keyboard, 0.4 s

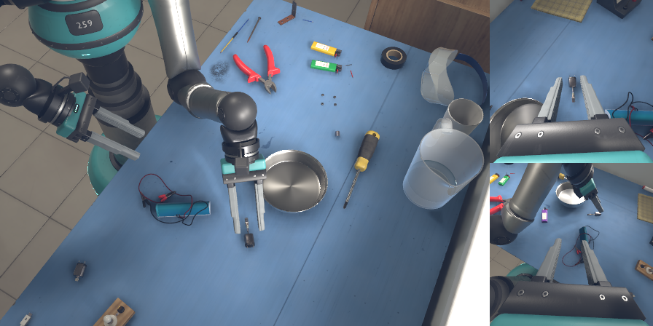R -215 724 473, 73 68 -5, -7 0 -100, 40. L 2 827 348, 9 76 -65, -99 -1 -14, 36. Camera 885, -1 86 51, 100 1 0

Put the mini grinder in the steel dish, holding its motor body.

L> d4 f29 s9
